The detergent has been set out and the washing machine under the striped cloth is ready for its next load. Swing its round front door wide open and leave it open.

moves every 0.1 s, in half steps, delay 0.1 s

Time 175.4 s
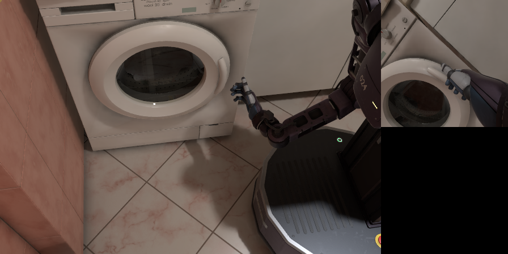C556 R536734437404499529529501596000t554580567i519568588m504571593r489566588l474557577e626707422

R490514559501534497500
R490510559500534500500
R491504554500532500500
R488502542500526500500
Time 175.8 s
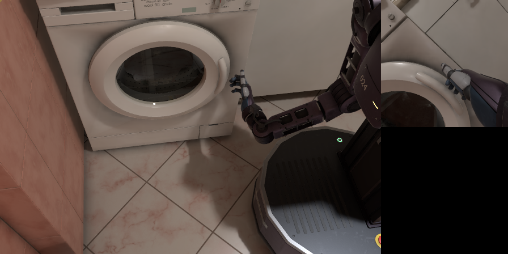C556 R534736449413500550550500587000t554580567i519568588m504571593r489566588l474557577e618709419

R486500532500518500500e467502488
R484500518
R483500507
R481500502
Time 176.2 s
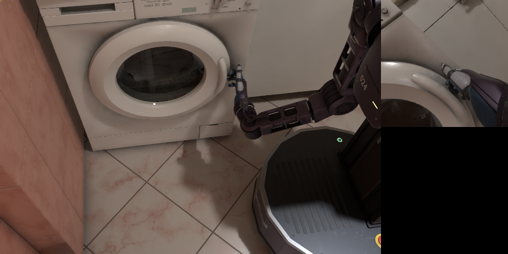C556 R532736455419500559559500581000t554580567i519568588m504571593r489566588l474557577e611709417

R482500499
R481500497500500500500
R480500498r500498501
R480498498500498500500m500499501r500497501
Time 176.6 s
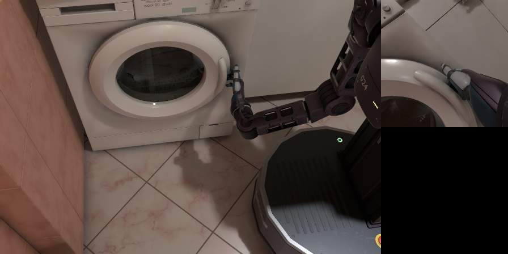C556 R530736455420500560560500580000t554580567i519569588m504572592r489569588l474557577e608709417

R480498498i500498501r500495500
R480498498m500498502
R481498495i500496501r500493500
R482498493m501497503
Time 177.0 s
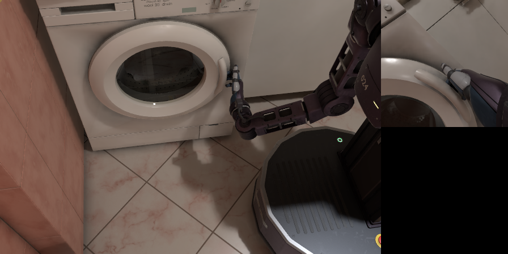C556 R529736455421501561561499579000t554580567i519570588m504573592r489570589l474557577e607709416

R481498486i500495500m501496503r500492499
R481498482r500491499
R481498480i500493499m500495502r500489498
R481498482i500492498m500494502e492500486
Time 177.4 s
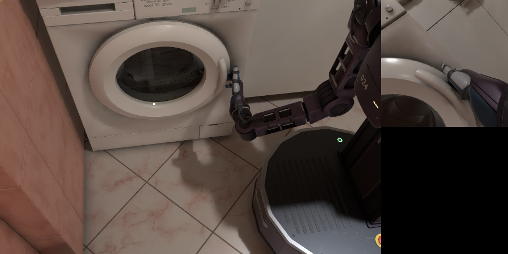C556 R529736454421501561561499579000t554580567i519572589m504574594r489572590l474557577e607709416

Ri500491498m500493501r500486497
R479498483i500490497m500492501r501485496
Ri500489497m500491500
Ri500488496m500490500r501484495
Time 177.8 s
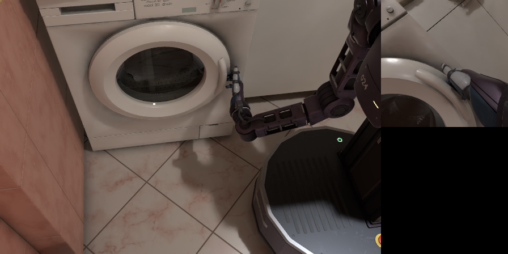C556 R529736454421501561561499579000t554580567i520572590m504575594r488572591l474557577e607709414

Ri500487496m500490499r501483495
R480498485i499487495m500489499r501482494
Ri499486495m500489499r501481493
Ri499486495m500489499r501481493
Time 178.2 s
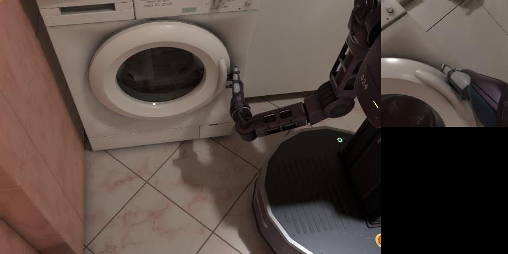C556 R530736454421500561561499579000t554580567i520571589m504573594r489571590l474557577e607709415

Ri499486495m500489499r501481492
Ri499486495m500489499r501480492
Ri499486495m500489499r501480491
Ri499485495
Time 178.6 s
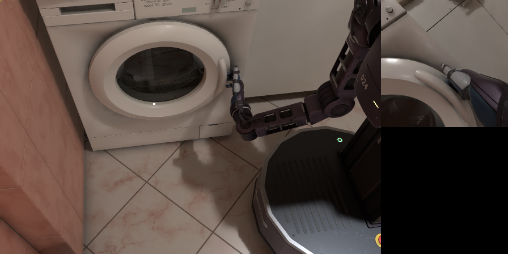C556 R530736455421500561561498579000t554580567i520570588m504571593r488569590l474557577e607709415

Rr501480491
Ri499485494
Rr501480490
Rm500491499
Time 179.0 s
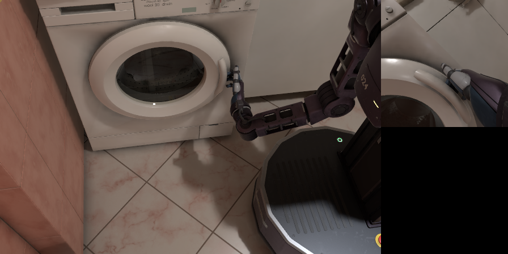C556 R530736455421500561561498579000t554580567i519569588m504570593r488568589l474557577e607709415

Rr502480490
Rm500492499r502480490
hold
Ri499485494r502479490
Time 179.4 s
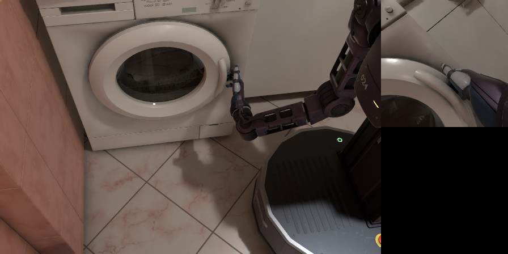C556 R530736455421500561561498579000t554580567i520568588m504570593r488568589l474557577e607709415

hold
Rm499493500
hold
hold
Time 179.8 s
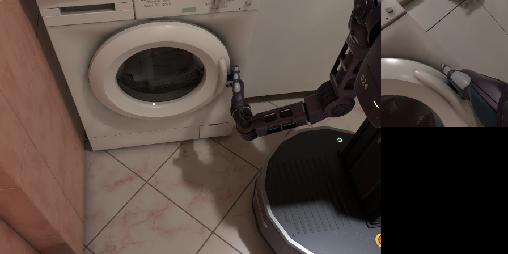C556 R530736455421500561561498579000t554580567i520568588m504570593r489568589l474557577e607709415

hold
Rm499494500
Ri499484494
hold
